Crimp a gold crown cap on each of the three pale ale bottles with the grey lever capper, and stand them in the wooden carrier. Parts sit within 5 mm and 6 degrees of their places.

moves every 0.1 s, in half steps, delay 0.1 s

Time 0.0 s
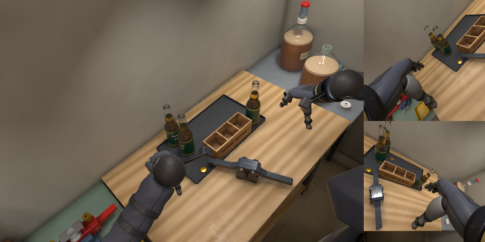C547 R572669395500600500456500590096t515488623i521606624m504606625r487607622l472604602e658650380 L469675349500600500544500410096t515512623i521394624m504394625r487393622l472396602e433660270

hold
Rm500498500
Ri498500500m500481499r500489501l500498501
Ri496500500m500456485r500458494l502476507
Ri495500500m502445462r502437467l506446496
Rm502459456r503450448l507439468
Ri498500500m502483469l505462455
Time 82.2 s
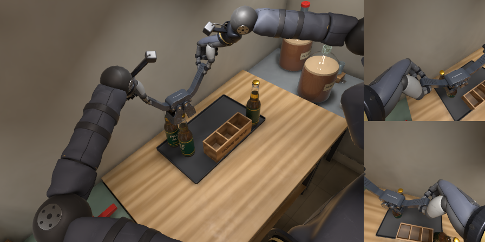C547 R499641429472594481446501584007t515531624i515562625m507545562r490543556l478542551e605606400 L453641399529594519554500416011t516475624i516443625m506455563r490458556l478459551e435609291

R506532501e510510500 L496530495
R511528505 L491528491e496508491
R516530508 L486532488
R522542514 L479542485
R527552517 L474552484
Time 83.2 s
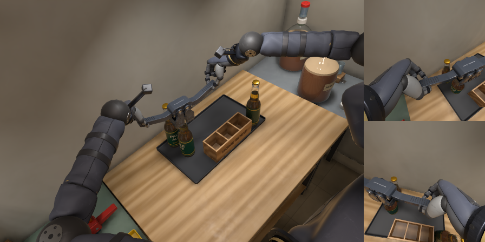C547 R506661433471594481446500584007t515531624i515562625m507545562r490543556l478542551e612616401 L446662395530594519554500416011t516475624i517443625m506455563r490458556l478459551e433619285

hold
hold
hold
R493512497511500505500t502517494i503483494 L505512504509500509500t502482495i502517493
R488524494520500510500t500499500i500499500 L510522507517500513500t499500500i500501500
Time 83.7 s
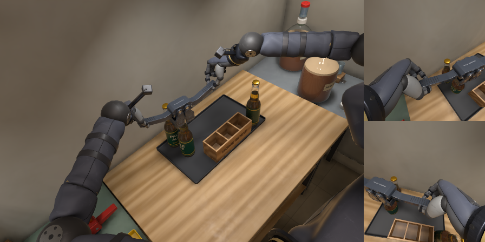C547 R506662433470594482446499584007t515531624i515562625m507545562r490543556l478542551e612616401 L446662395529594520554501416011t516475624i517443625m506455563r490458556l478459551e433619285

R488536494513500508500i500501500 L510534507513500508500t501502500i501499500e499512496
R488548497t501498500i500502500 L507546510t501502500i500498500e502516503
R492560503t501497500i500503500 L500558510t501503500i500497500e505526506
R496564505500500500500t501493500i500508500m500499503r500499502l500499501 L496564505t500506500i499489500m500501503r500501502l500501501e505526506
R500578503t501494500i500506500m500499506r500500504l501498505 L498576501t500506500i499488500m500501507r500503503l501503503
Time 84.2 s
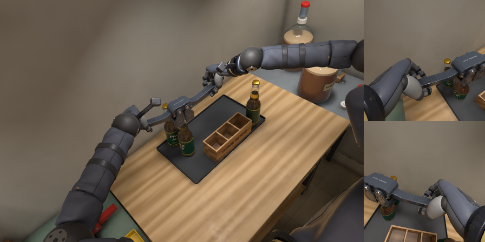C547 R504668433465593491446487583015t515526624i515566626m507545560r490543556l478542551e612621400 L447669397523593529554513417017t515479624i516440626m507455559r490458556l478459551e433623284

R499586506t500496500m500498510r500499504l501499504e498528497 L498586504t500503500m500501514r500501506l500502505
R497580512m499499516r500497504l501498504 L490578507t500499500m499501514r500501504
R499580508r500497505l500499504 L492578503t500497500m498500520r500500503l500500502
R499578498m499500516r500498505 L495568504t499495500m499500515r500500503l501500502
R492582486t499502500m499501515r500500504l500501503 L495548504t499495500m500501511r500500502
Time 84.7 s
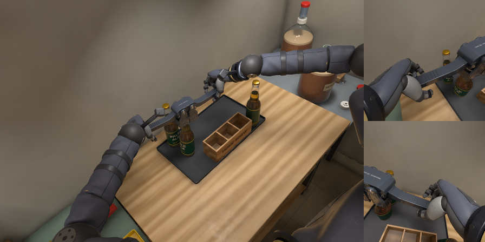C547 R505676436465593492446487583022t515520624i515571626m507544564r490541561l478539557e612624400 L448681397523594527554511416029t516485624i515428626m506453575r490460562l478461556e434627286

R485584486m499501515r500500504l501500502 L491552501t499495501m500502507r500500502l501500502
R485558496m499503515r500500503 L491534504t499497500m500503499r500500502l500500502
R488544487t501502500r500500502 L497516502t500498500m500502493r500500502
R491520484t502506500m500502508 L498498501500500500500t500498500m500501492
R494474495497500500500t502509500m500498505r500499502 L496462498497500500500
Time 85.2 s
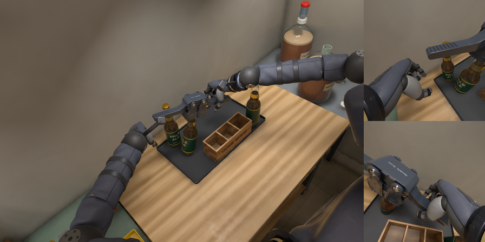C547 R504688434467594489446490583027t514517625i515571626m505547582r490541566l479539560e611630399 L447689397524593527554510416022t515479624i515429626m506457578r490460565l478461559e435632285

R503434500493502497500t502508500m500498500e509456506 L498430497495500496500
R511422502489502495500t501509499m500497496 L497424492490500493500
R518432501487500492500m501496493r500500499 L499440488487500492500
R514458502491500494500t499510499m501496493 L503468493491502494500
R507484503t499508499m500498494 L502492499
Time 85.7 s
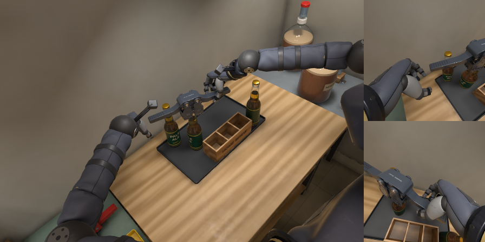C547 R506674433471594482446499584020t516523625i515571626m506544582r490540567l479539560e611622400 L446674395528594520554501416021t515478625i515429626m506456575r490460566l478461559e433624285

Rt499504499m500499494 L498502501
R496502501t499502499m500500496 L497502500
Rt499497500m500500498 L499500498500498500500
Rt500496500m500500499 Le499490498
hold
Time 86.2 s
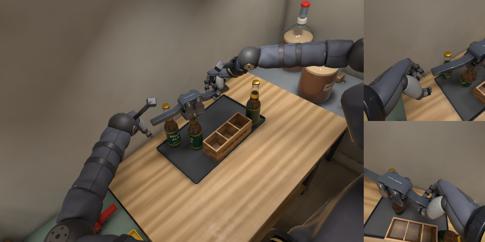C547 R506674433471594481446500584016t515526624i515571626m506544575r490540566l479539560e611621400 L446674395529594519554500416021t515478625i515429626m506456575r490460566l478461559e433624285

Rt500497501
hold
hold
Rt501506500i500495500 Lt500494500i500506500
hold
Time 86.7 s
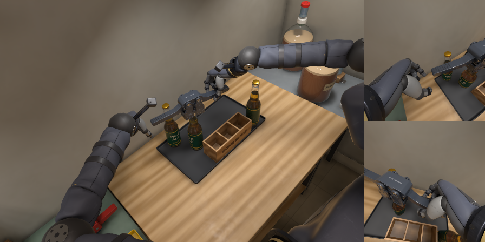C547 R506674433471594481446500584020t515522625i515571626m506543575r490540566l479539560e611621400 L446674395529594519554500416021t515478625i515429626m506456575r490460566l478461559e433622285

Rt500506500i500494500 Lt500494500i500506500
Rt500505500i500494500 Lt500495500i500506500
Rt499500500i500494500 Lt500495500i500506500
Rt500499500i500494500 Lt500495500i500506500
Rt501513496i502488496m500500499r500500499l500501499 Lt500495500i501507500
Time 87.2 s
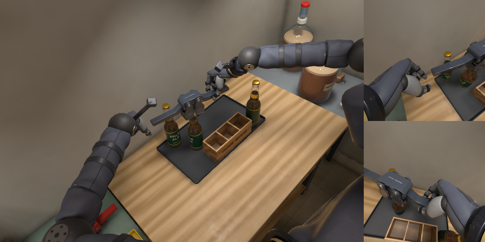C547 R506674433471594481446500584011t515527625i515563626m506543574r490540566l479539560e611621400 L446674395529594519554500416006t515469625i516439626m506456575r490460566l478461559e433622285

Rt503527491i504478491m500500497r500500497l500500498 Lt500495500i501507500
Rt504536484i506470484l501500497 Lt500495500i501507500
Rt504535485m500500497r500500497l501501497 Lt499494499i500506499
R503486500i506469484m500500497r500500497l501501497 L499488498t499494499i500504499
R504464502i506469485m500500497r500500497 L498466497t500495500
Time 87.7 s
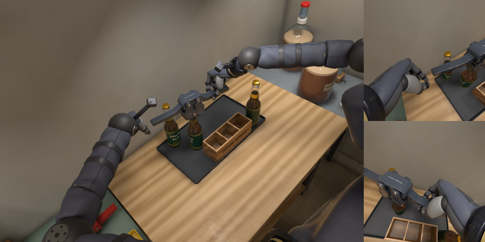C547 R506674433472594481446501584007t516530624i516561625m506544571r490540563l479540556e611621400 L446674395529594519554500416000t515461624i516448626m506456575r490460566l478461559e433622285

R502442503m500500497r500500497l500500498 L499448498t501493498i501508497m500500499
R500432497 L504438499t501496498i501506498m500500497r500500497l501499498
R494426492m500500497r500501497l500501498e497466502 L512432503
R481410487e487456499 L520428510m500500497r500500497l501500497
R474412482m500500497r500501498l499501499 L527428513m500500497r500499498l500500498
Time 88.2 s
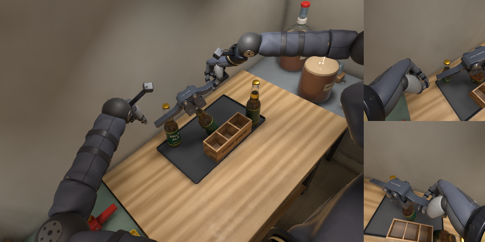C547 R505660433473595482446501584008t515529624i515561625m506544567r490541558l479541552e611615401 L447659396529594519554500416000t515460624i517449625m506456572r490460563l479460557e433617285

R472422478 L528432514m500500497r500499498
R475426483t503535485m500501497r499501499l499501499 L525430514i501504499l500499499e509466523
R487424489 L517430507e509462519
R508428494499500506500 L512436496500502500500e505466506
R532440489499502506500r500502499 L514448482e500478497
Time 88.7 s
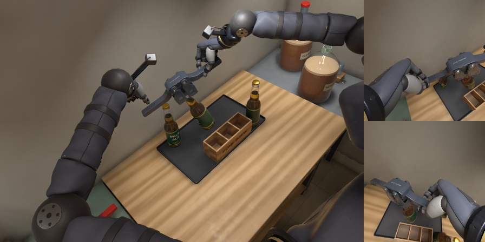C547 R499640429473594482446501584008t516530624i515561625m507545563r490542556l478542551e605605400 L453640400529594519554500416000t515461624i517449625m506456569r490459561l479460555e435609291

R558468485498504504500 L523472471500504500500t500496499
R585506478498506504500 L533510461500506500500
R596534472498506504500 L541540461500508500500
R593548467498508501500 L544552465500508500500
R583556462498510501500 L543560471500512500500
